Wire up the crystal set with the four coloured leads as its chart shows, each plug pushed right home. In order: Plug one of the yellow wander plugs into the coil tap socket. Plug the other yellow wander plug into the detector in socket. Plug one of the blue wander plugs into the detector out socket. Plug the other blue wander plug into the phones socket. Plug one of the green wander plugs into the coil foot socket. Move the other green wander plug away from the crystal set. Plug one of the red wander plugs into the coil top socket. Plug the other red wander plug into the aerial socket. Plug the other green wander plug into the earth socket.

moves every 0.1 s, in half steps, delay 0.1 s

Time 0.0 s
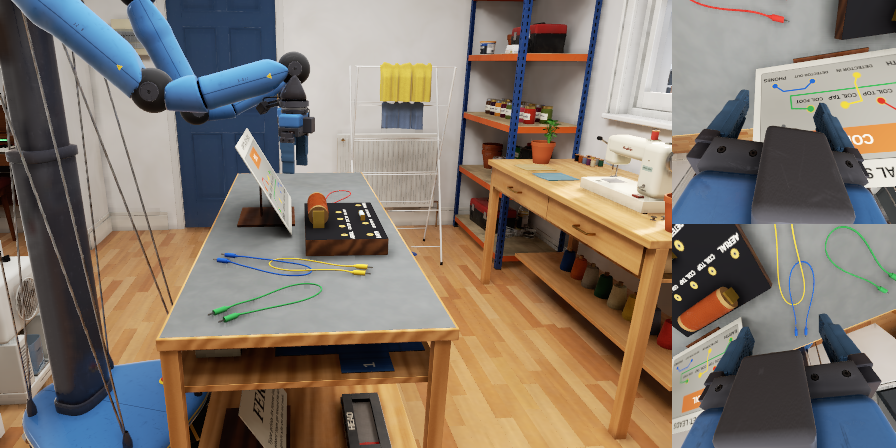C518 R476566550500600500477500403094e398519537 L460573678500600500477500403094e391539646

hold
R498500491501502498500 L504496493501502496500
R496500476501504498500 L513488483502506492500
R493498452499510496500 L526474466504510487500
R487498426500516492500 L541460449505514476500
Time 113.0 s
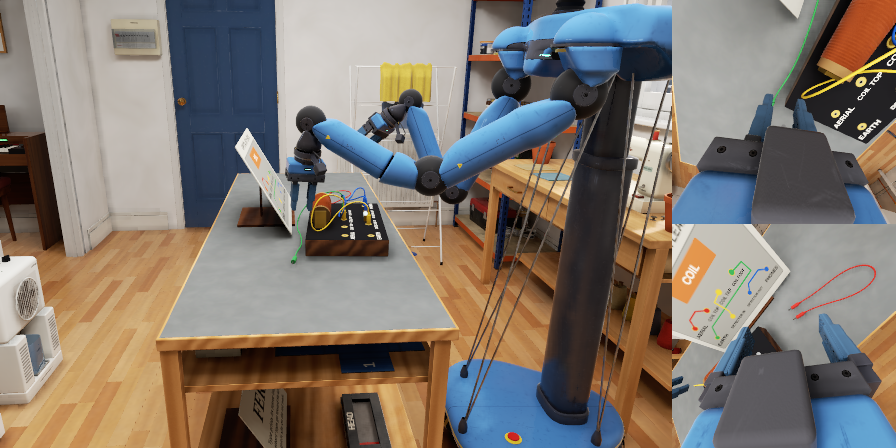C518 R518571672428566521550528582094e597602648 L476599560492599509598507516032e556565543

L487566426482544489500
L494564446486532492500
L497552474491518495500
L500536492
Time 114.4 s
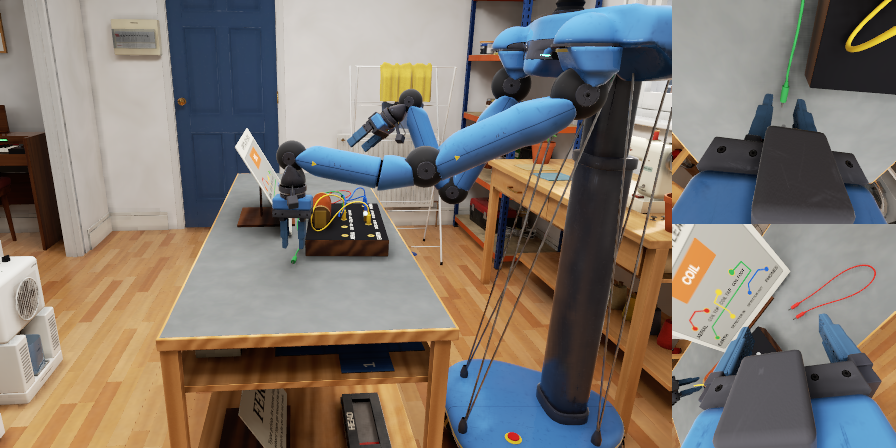C518 R518571672428566521550529582094e597602648 L474618549500600500600500491032e553561540

L500542500
L500534500
L500520500
L500510500
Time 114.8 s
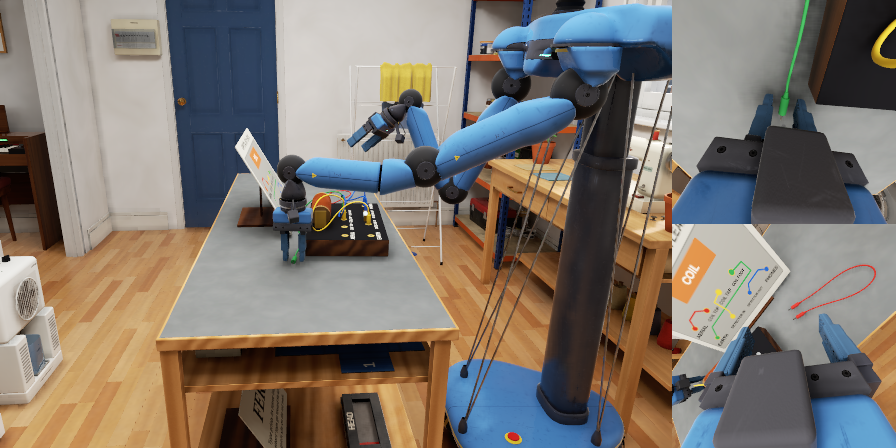C518 R517571672428566521550528582094e597602648 L474625549500600500600500491032e553561540

hold
hold
L500498500500500500468
hold
hold
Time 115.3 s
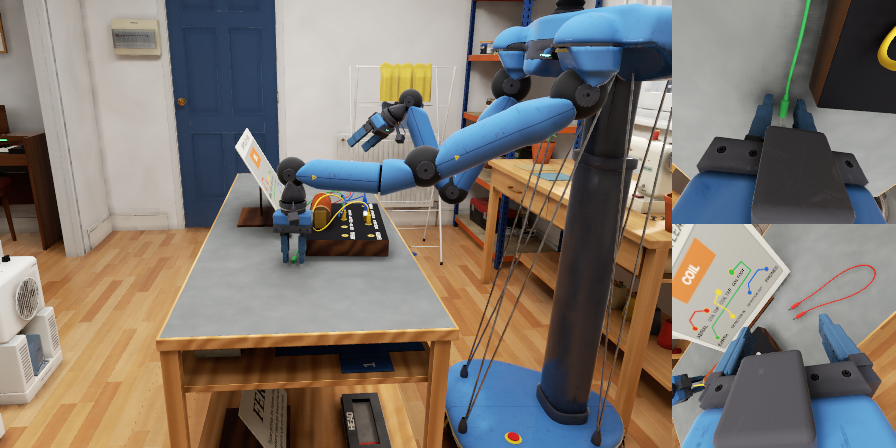C518 R518571672428566521550528582094e597602648 L474626549500600500600500491029e553561540

hold
hold
hold
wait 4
L497482497
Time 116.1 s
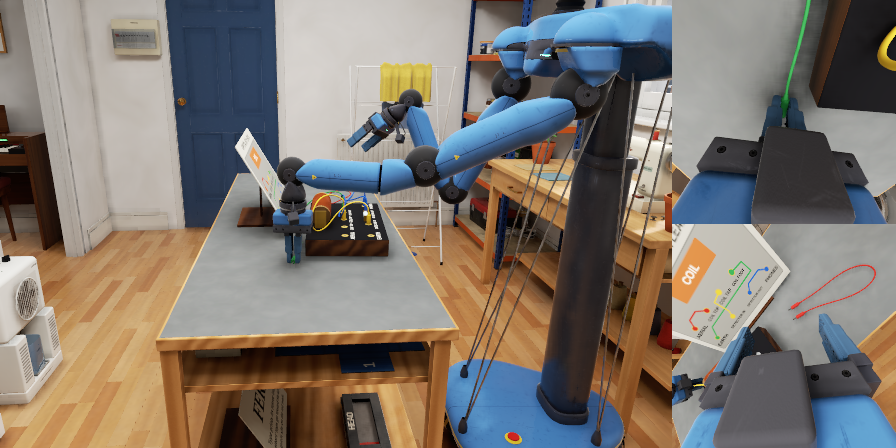C518 R518571672428566521550528582094e597602648 L474626549500600500600500491011e553561540

L489460495501500502500
L474436489504500509500
L459418482504500516500
L450408480505500520500
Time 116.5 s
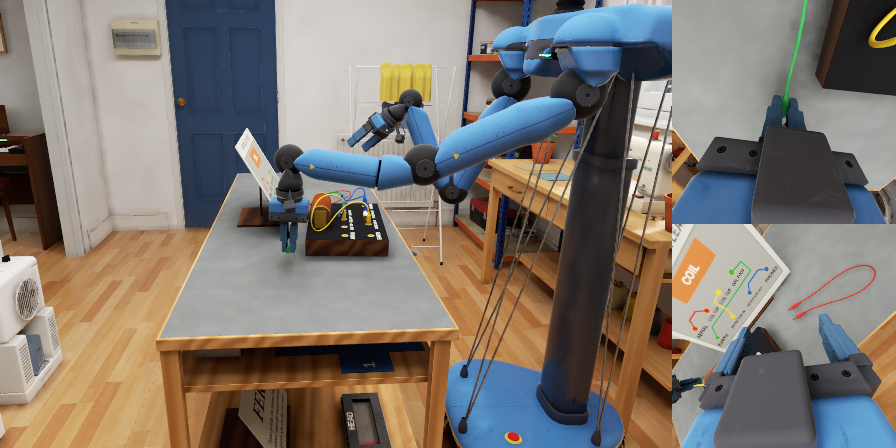C518 R517571672428566521550529582094e597602648 L470616547495600501600505491011e552560539

L446406477506500522500
L453402476506500522500
L463396477506500522500
L473392478506500522500
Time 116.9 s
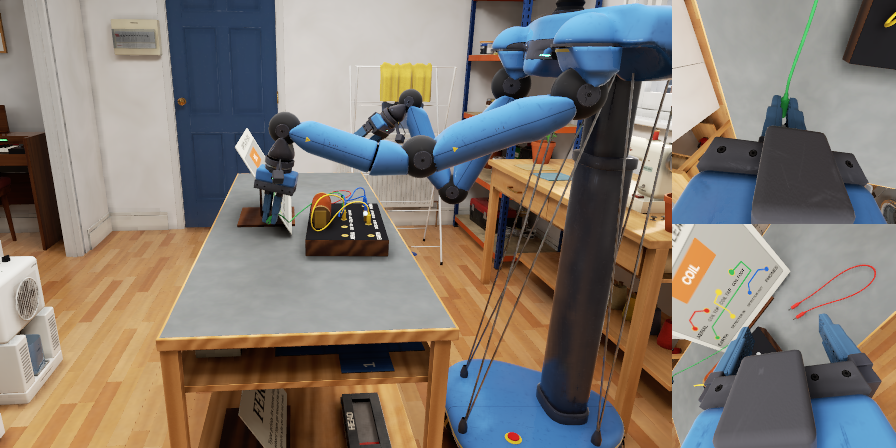C518 R517571672428566521550528582094e597602648 L458591541477597507597524492011e549554534

L478392481504500522500
L480392482504500522500
L481394480506500522500
L484404483505500518500
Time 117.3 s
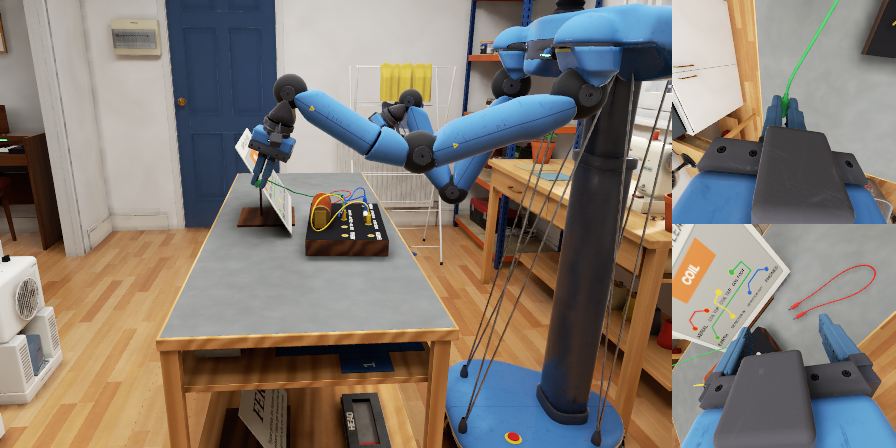C518 R518571672428566521550529582094e597602648 L453567537460591511591541494011e548550531

L485418486504500516500
L489440489503500513500
L493464494502500507500
L498484499501500502500
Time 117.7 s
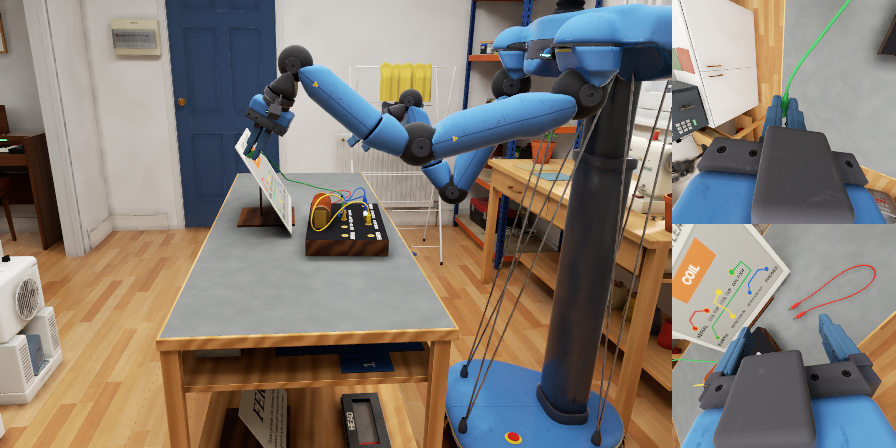C518 R518571672428566521550528582094e597602648 L451554535452587513587549495011e546546529

L500496500
hold
hold
hold
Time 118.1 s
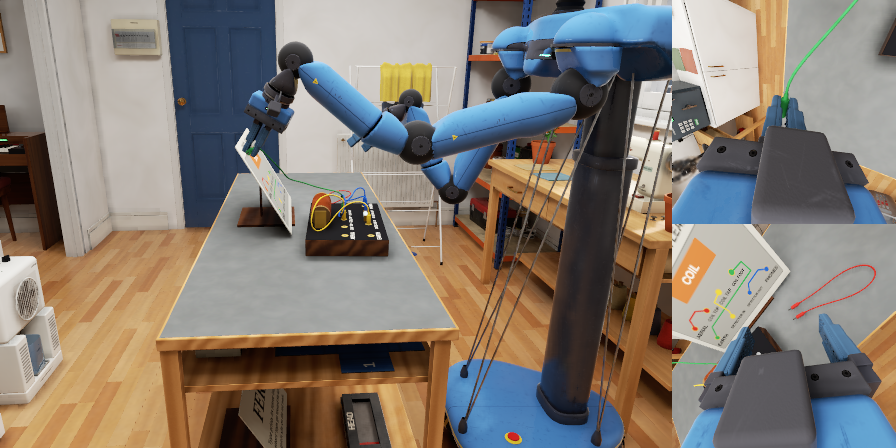C518 R518571672428566521550528582094e597602648 L451553535452587513587549495011e546545529

L518500495501500502500
L539502488502500507500
L557504481504500514500
L573502477506500522500
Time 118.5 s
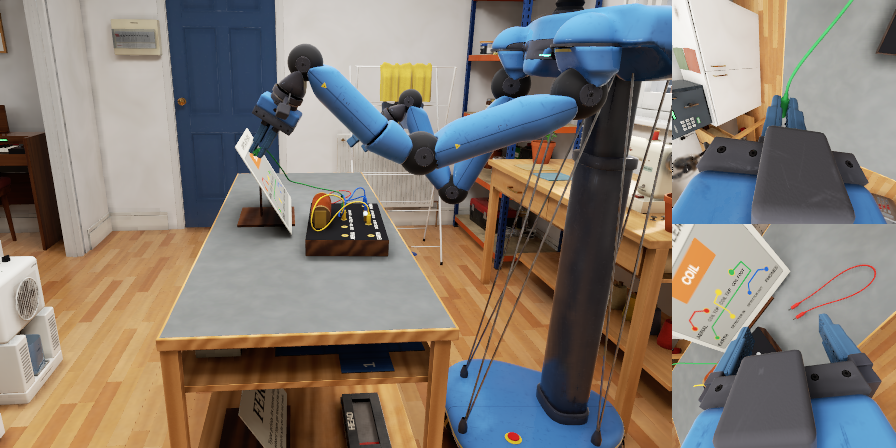C518 R517571672428566521550529582094e597602649 L458554532447584514584554496011e550556527

L585508472503504526500
L592518469497510524500
L575548469488520507500
L545582471475528485500
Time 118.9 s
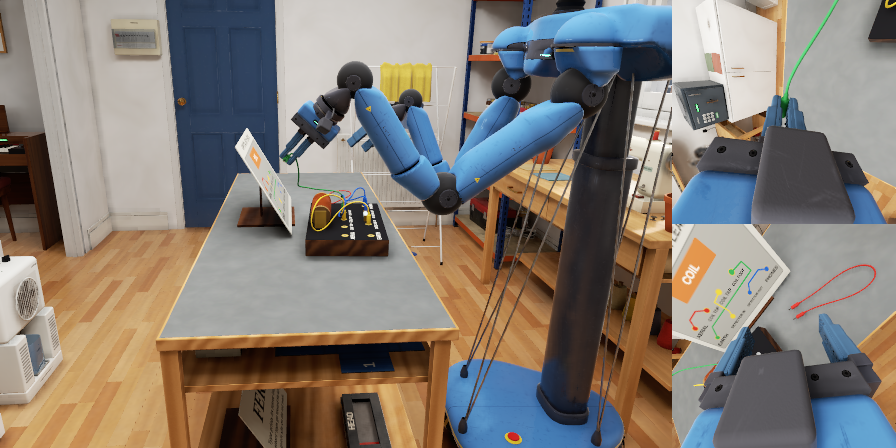C518 R518571672428566521550529582094e597602648 L476559526436575517574566488011e564577522

L522604473470532473500
L511610476469534471500
L506608479471536471500
L505606483473536470500
